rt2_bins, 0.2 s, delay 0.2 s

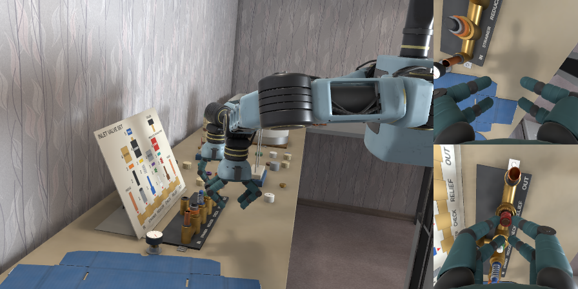R 550 -151 893, 2 -1 -100, -98 -17 -2, 14, tips 19 -15 132, 19 16 131, -19 11 129, -19 -9 129. L 441 96 921, 0 0 -100, -93 -37 0, 38, tips 19 27 112, 19 -27 112, -19 -27 111, -19 27 111. Base. Camera 281 1087 1348, 20 -95 -25, -97 -22 7

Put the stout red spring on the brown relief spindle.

0 127 129 127 128 128 128 255 128 127 128 128 129 128 128 128 128 128 128 128 128 128 128 128 128 128 167 128 128 128 128 128 128 128 128 128 128 128 128 128 128 128
